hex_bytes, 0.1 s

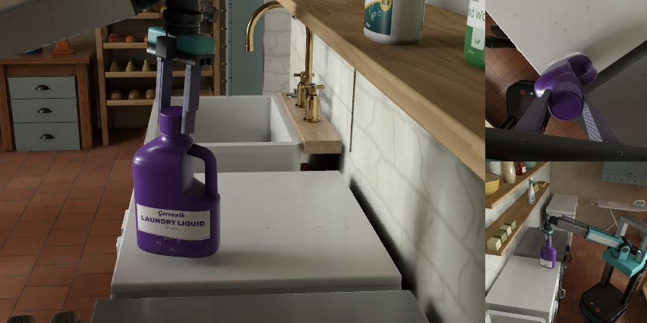R -122 336 1198, -9 100 0, 74 7 -67, 56. Camera 1473, 0 33 95, 100 0 0

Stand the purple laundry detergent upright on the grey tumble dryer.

7978EC7F383382F7E3A2B
